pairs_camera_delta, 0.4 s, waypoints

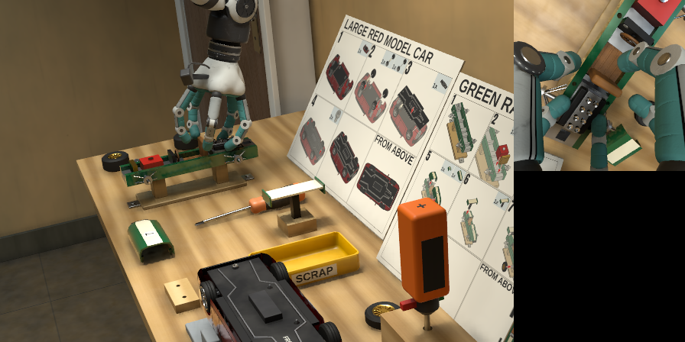R -90 -61 1574, -19 95 25, -3 -26 96, 65, tips 0 -41 146, 39 -12 146, 24 33 146, -24 33 146, -39 -12 146. Base. Camera 628, -11 -92 -38

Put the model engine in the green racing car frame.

position x=-5 y=-1 z=-2 rotation rx=-0.1 ry=+0.0 rz=+0.0 grip=+12 thumb thumb_x=+0 thumb_y=-6 thumb_z=+0 index index_x=+6 index_y=-2 index_z=+0 middle middle_x=+3 middle_y=+5 middle_z=+0 ring ring_x=-6 ring_y=+4 ring_z=+0 little little_x=-7 little_y=+0 little_z=+0 | base forward=+0 left=+0 turn_left=+0.0
